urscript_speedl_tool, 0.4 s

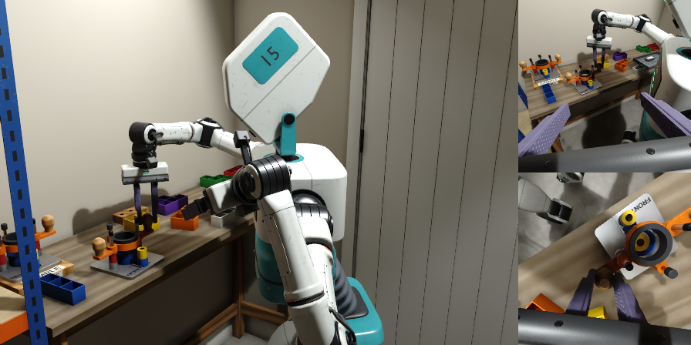R -328 573 1458, -1 100 0, -95 -1 -32, 32. L -84 368 1029, -38 46 80, 85 -16 50, 128. Base. Camera 1515, 0 28 96, 100 0 0

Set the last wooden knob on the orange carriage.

speedl(in_tool([0.000, 0.000, 0.000, -0.02, 0.01, 1.97]), a=5) # right
rq_move(198) # right
speedl(in_tool([0.000, 0.000, 0.000, 0.00, 0.00, 0.00]), a=5) # left
rq_move(0) # left
set_base([0.000, 0.000, 0.000])
